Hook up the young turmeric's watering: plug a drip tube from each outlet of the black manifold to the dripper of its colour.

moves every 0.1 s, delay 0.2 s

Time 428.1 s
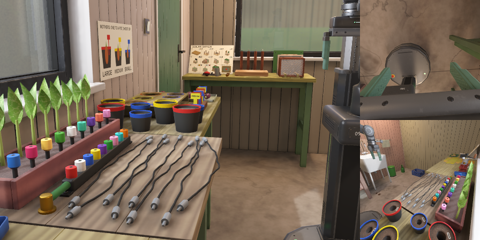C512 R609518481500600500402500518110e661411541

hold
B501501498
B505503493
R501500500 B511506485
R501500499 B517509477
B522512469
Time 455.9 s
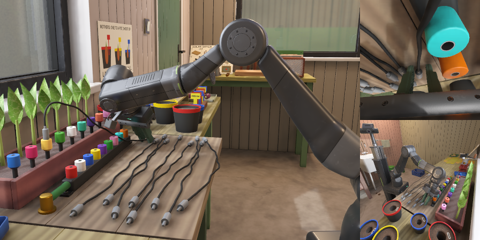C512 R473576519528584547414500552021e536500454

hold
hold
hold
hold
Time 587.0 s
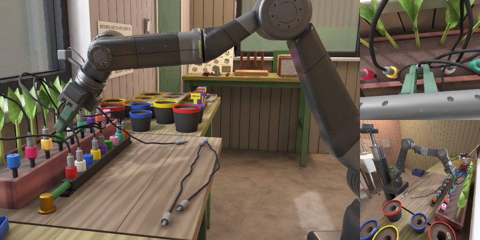C512 R426551458442580512520500598011e549486433

hold
hold
R500501500
R500504500500500500513
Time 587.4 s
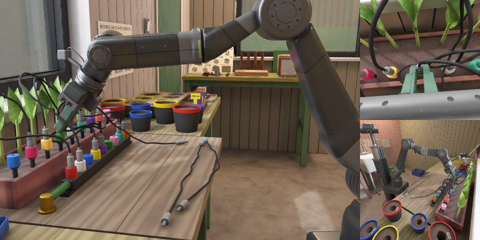C512 R426551458442581512520500598011e549486433

R500505500
hold
hold
hold
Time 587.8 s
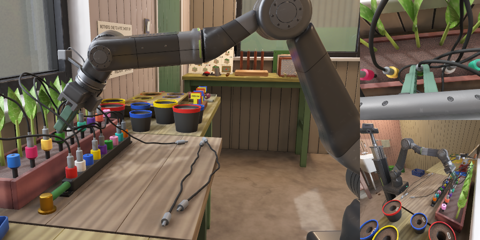C512 R426552458442581512520500598023e549486433

R501498500
R502496500
R509486499
R517473497500500501500
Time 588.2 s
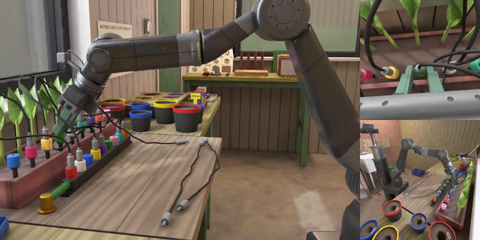C512 R426552458442581512520500598024e548486433

R526465494
R533462493
R538459494
R541460497501499498500
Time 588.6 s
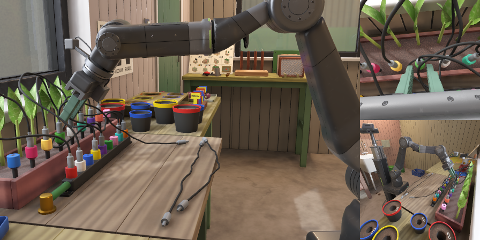C512 R436538456442580512520500598024e560479432

R541477510503495489500
R539497523504491480500
R531512529505490476500
R526518530506489474500
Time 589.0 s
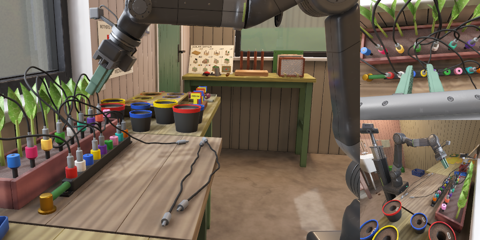C512 R452528458450586511514495599024e571474433

R523521530506489473500
R523520530506489473500
R523520530506489473500
R523520530506489473500
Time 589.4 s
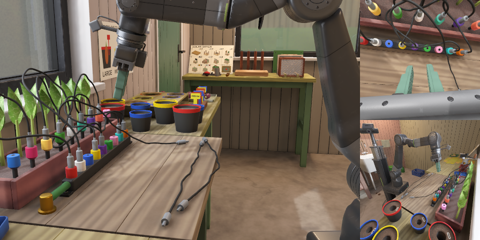C512 R463535471483598514494485599024e560480437

R522520530506489474500
R522520529506489474500
R522520529507488473500
R521520529507488473500
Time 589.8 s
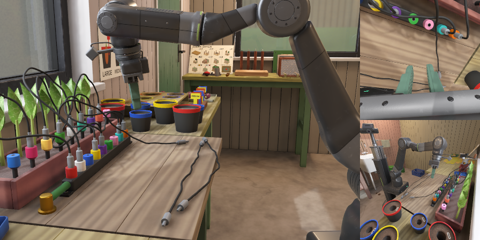C512 R473544484519596522471484594024e547488441

R521520528506489474500
R521521528506490475500
R520524526506490477500
R519528523505491481500
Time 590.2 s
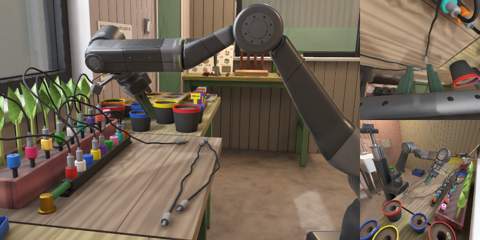C512 R483554498552576538448493585024e538496445

R515528516503495488500
R510524509
R505513503501499499500
R502504500
